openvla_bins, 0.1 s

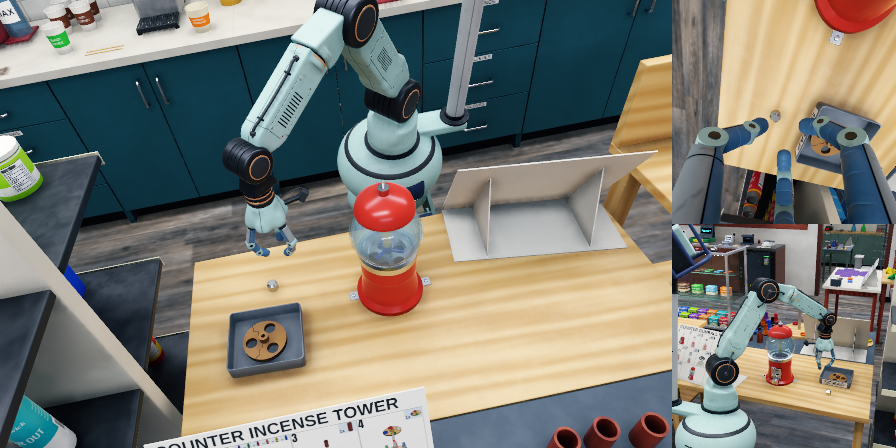R -135 50 1078, 13 68 72, -8 73 -68, 41, tips 0 -29 147, 24 14 146, -25 14 147. Base. Camera 939, -12 -70 -70

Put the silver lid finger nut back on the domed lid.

121 140 142 126 120 120 73 128 128 128 128 128 128 128 128 128 128 128 128
